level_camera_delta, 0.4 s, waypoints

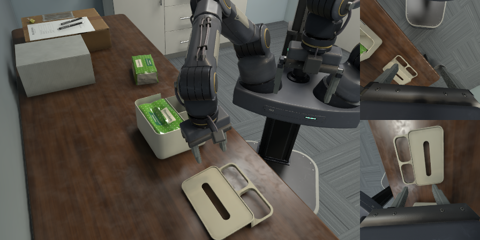R 84 544 553, 20 97 10, -90 22 -38, 61. L 306 408 626, 0 100 0, 95 0 -32, 110. Camera 685, 1 62 78, 100 -1 0

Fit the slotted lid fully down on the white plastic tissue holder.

R535551450500495499500 L500500500
